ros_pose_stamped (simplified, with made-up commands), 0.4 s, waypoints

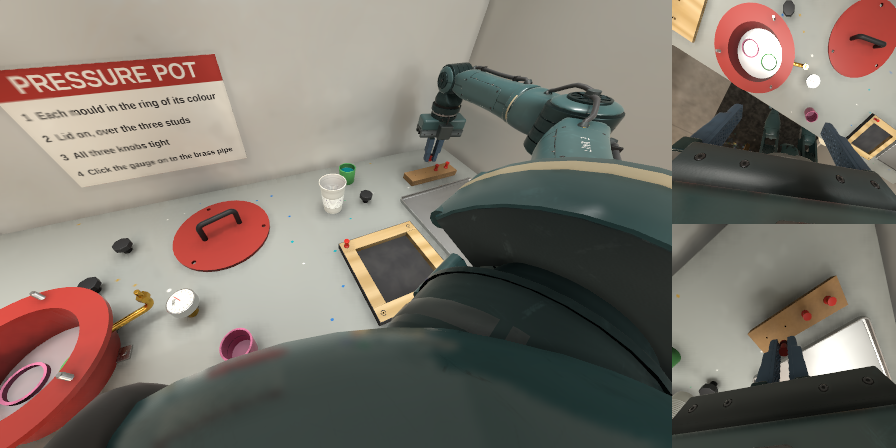R 369 -688 82, -1 -2 -100, -65 -76 2, 12. L 395 133 338, 0 0 -100, 0 -100 0, 110. Base. Head -42 47. Camera 89 -53 464, 51 -46 -73, -67 -74 0
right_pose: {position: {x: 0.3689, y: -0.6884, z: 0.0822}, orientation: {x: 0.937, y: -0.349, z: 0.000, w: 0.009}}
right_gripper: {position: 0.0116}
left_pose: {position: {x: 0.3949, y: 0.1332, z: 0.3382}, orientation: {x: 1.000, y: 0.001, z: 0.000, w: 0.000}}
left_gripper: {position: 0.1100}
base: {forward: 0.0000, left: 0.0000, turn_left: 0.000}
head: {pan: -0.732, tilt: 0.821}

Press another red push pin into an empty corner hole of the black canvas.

right_pose: {position: {x: 0.3335, y: -0.6139, z: 0.1060}, orientation: {x: 0.960, y: -0.280, z: 0.000, w: 0.006}}
right_gripper: {position: 0.0000}
base: {forward: -0.0001, left: 0.0000, turn_left: 0.000}
